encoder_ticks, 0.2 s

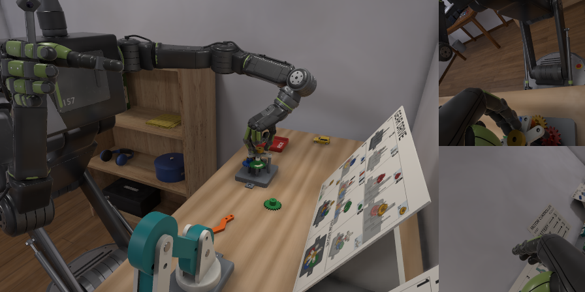R joints 41 10 -6 132 -17 -79 92, 538 -248 428, 95 32 -2, 32 -92 23, 96, tips 15 -12 123, 21 106 124, 4 106 125, -13 107 122, -28 104 102. L joints 88 37 -96 51 124 -103 -120, 509 282 98, 0 0 -100, 72 69 0, 23, tips 15 -28 124, 24 -66 125, 7 -66 125, -10 -40 66, -21 -39 60. Torso joints 380. Base. Camera 878 -458 491, -52 74 -43, 82 57 -1
2509,2162,1982,3553,1857,1150,3091,96,15,-12,123,21,106,124,4,106,125,-13,107,122,-28,104,102,3049,2468,958,2630,3463,875,677,23,15,-28,124,24,-66,125,7,-66,125,-10,-40,66,-21,-39,60,380,0,0,2048

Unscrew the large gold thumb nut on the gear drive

2509,2162,1982,3554,1857,1150,3091,96,15,-12,123,21,106,124,4,106,125,-13,107,122,-28,104,102,3049,2469,957,2631,3463,875,678,2,19,-63,109,21,-49,119,5,-49,117,-10,-40,63,-21,-39,57,380,0,0,2048
